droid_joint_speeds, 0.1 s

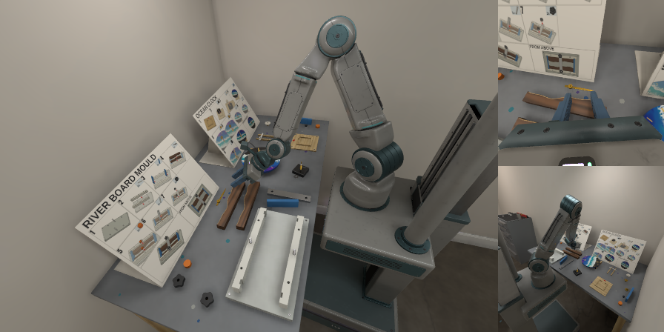R joints 35 30 52 142 17 -32 143, 523 117 88, 71 27 -65, 35 -94 0, 36. Torso joints 519. Base. Camera 181 643 704, 35 -66 -66, -92 -39 -9

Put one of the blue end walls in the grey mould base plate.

[0.04, 0.09, 0.00, 0.02, -0.11, -0.13, 0.04, 0.68, 0.000, 0.000, 0.000, 0.00]
